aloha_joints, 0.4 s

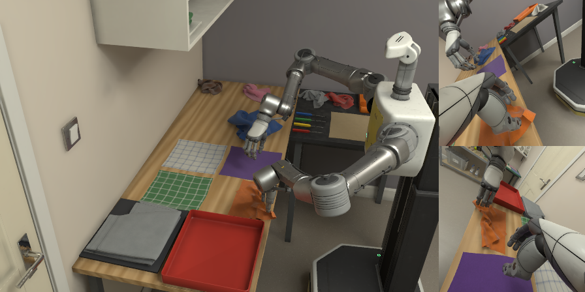R joints 79 60 -90 123 62 -37 32, 581 -78 122, 0 1 -100, 50 86 1, 38, tips 14 24 134, 25 78 136, 7 78 135, -12 78 131. L joints 68 71 -85 123 102 -38 -38, 506 186 53, 0 0 -100, 3 100 0, 38, tips 14 -24 134, 25 -78 136, 7 -78 135, -11 -78 131. Torso joints 679. Base. Camera 493 1594 1195, 13 -84 -53, -99 -15 0
[1.190, 1.235, -1.478, 2.148, 1.777, -0.670, -0.660, 0.37, 0.014, -0.024, 0.134, 0.025, -0.078, 0.136, 0.007, -0.078, 0.135, -0.011, -0.078, 0.131, 1.375, 1.049, -1.572, 2.146, 1.077, -0.646, 0.565, 0.36, 0.014, 0.024, 0.134, 0.025, 0.078, 0.136, 0.007, 0.078, 0.135, -0.012, 0.078, 0.131, 0.679, 0.000, 0.000, 0.000]

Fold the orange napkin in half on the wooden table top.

[1.205, 1.243, -1.460, 2.145, 1.809, -0.692, -0.668, 0.36, 0.014, -0.024, 0.134, 0.025, -0.078, 0.136, 0.006, -0.077, 0.135, -0.011, -0.079, 0.131, 1.387, 1.037, -1.581, 2.125, 1.117, -0.628, 0.515, 0.31, 0.015, 0.027, 0.134, 0.025, 0.075, 0.136, 0.007, 0.077, 0.135, -0.012, 0.074, 0.131, 0.679, 0.000, 0.000, 0.000]
